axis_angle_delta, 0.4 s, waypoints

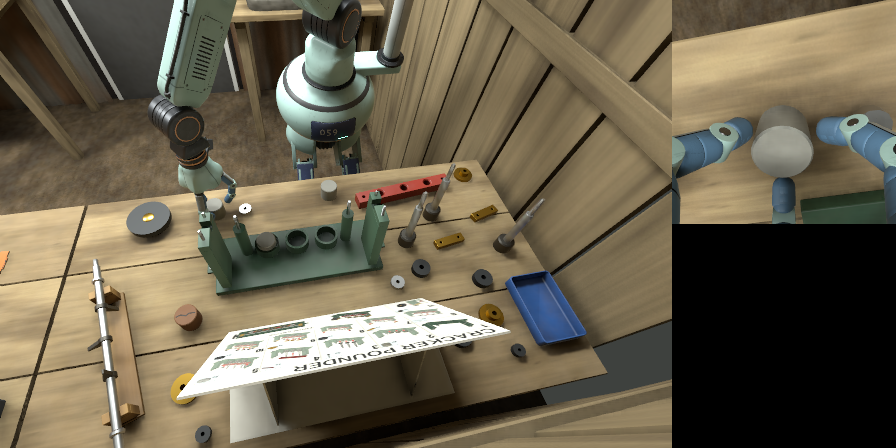R 334 -358 43, 0 0 -100, 64 77 0, 51, tips 0 -33 147, 30 17 146, -29 16 147. Base. Camera 872 -172 685, -55 13 -82, 18 98 4

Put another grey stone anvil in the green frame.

position: 0.0 0.0 -0.1; rotation: 0.32 -0.46 0.83 0.5; gripper: 3.5; thumb: 0.0 0.8 0.0; index: -0.6 -0.3 0.0; middle: 0.8 -0.5 0.0
base: 0.0 0.0 0.0
